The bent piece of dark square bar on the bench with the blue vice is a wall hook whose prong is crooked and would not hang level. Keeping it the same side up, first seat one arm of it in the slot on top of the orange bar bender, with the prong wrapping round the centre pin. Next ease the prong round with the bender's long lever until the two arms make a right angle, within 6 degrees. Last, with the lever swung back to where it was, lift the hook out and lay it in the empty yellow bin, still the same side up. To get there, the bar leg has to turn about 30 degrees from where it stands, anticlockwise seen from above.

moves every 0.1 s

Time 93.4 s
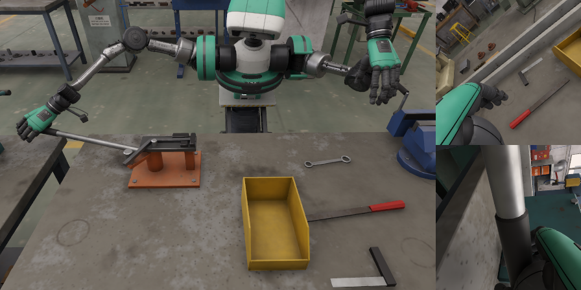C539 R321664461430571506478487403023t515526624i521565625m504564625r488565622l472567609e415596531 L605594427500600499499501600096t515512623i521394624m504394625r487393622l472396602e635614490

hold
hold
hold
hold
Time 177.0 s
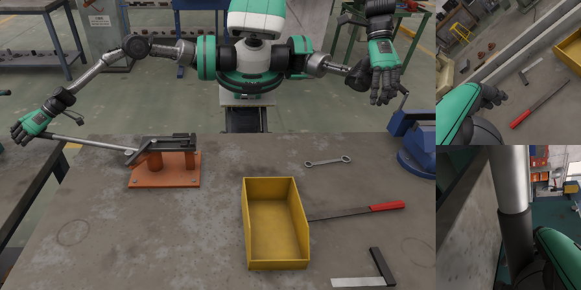C539 R318664456428570503483487402020t516529624i521564625m504565625r488565622l473567609e417598521 L605595426500600500499500600096t515512623i521394624m504394625r487393622l472396602e635614490

hold
hold
R501502488
hold
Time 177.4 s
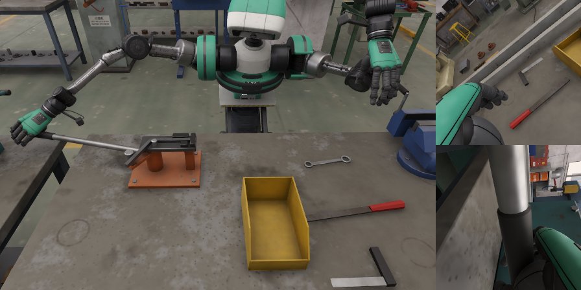C539 R318664455428570503483487402021t516529624i521564625m504565625r488565622l473567609e417598520 L605595426500600500499500600096t515512623i521394624m504394625r487393622l472396602e635614490

hold
hold
hold
Rt500519496
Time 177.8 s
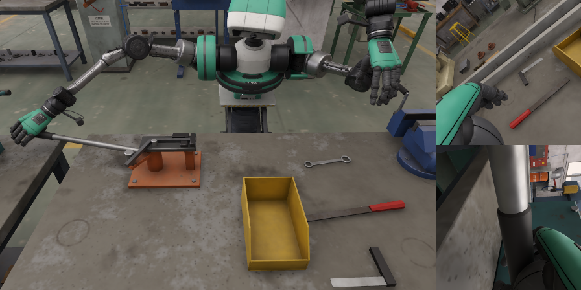C539 R318664455428569503483486402021t516529624i521564625m504565625r488565622l473567609e417598520 L605595426500600500499500600096t515512623i521394624m504394625r487393622l472396602e635614490

hold
hold
hold
hold
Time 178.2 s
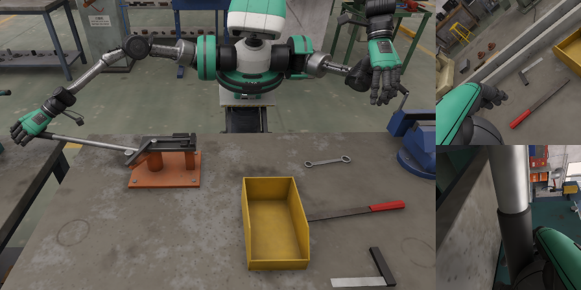C539 R318663455428569503483486402022t516528625i521564625m504565625r488565622l473567609e417598521 L605595426500600500499500600096t515512623i521394624m504394625r487393622l472396602e635614490

hold
Rt500521495
hold
hold
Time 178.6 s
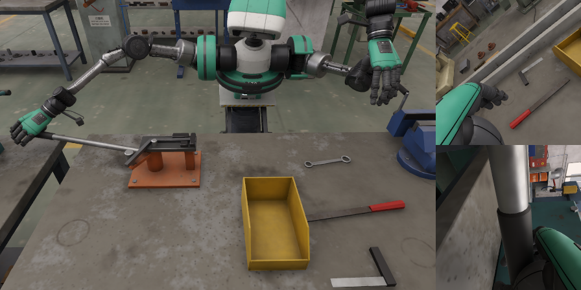C539 R318663455428569502483486402021t517528625i521564625m504565625r488565622l473567609e417598521 L605595426500600499499500600096t515512623i521394624m504394625r487393622l472396602e635614490

hold
Rt500521495
hold
Rt500522495
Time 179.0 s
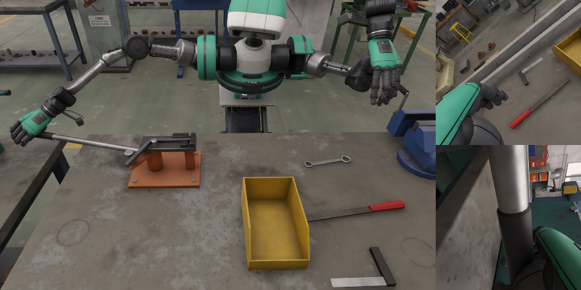C539 R318663455428569502483486402021t517528625i521564625m504565625r488565622l473567609e417599521 L605595426500600499499501600096t515512623i521394624m504394625r487393622l472396602e635614490

hold
hold
hold
hold
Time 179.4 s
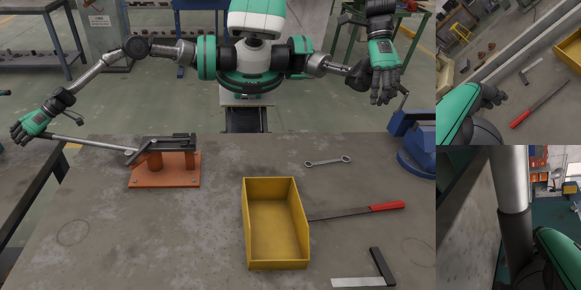C539 R318663455428569503483486402021t517528625i521564625m504565625r488565622l473567609e417599521 L605595426500600499499500600096t515512623i521394624m504394625r487393622l472396602e635614490

hold
R502503488
Rt500523494
hold
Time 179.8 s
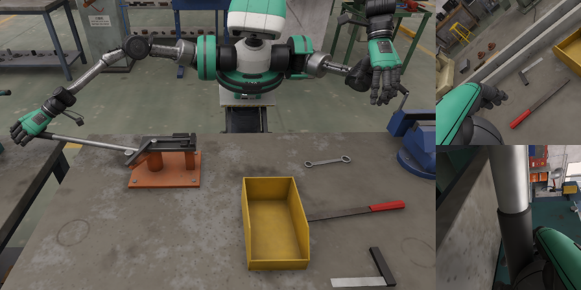C539 R318663455428569502483486402021t517528625i521564625m504565625r488565622l473567609e417599521 L605594427500600499499501600096t515512623i521394624m504394625r487393622l472396602e635614490

hold
hold
hold
hold
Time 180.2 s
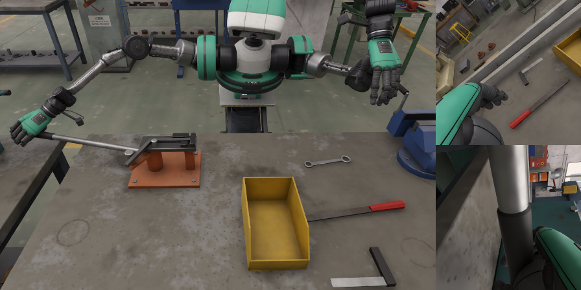C539 R318663455428569503483486402021t517529624i521564625m504565625r488565622l473567609e417599521 L605595427500600499499501600096t515512623i521394624m504394625r487393622l472396602e635614490

hold
hold
hold
hold
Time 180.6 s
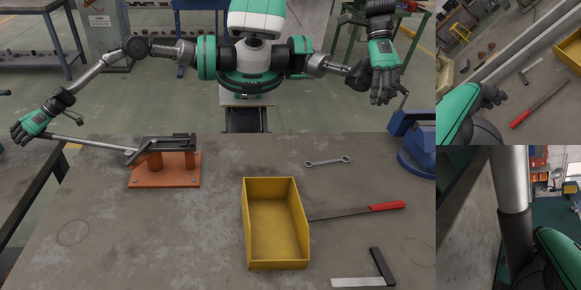C539 R318663455428569503483486402020t517529624i521564625m504565625r488565622l473567609e417599521 L605595426500600499499500600096t515512623i521394624m504394625r487393622l472396602e635614490

hold
hold
hold
hold
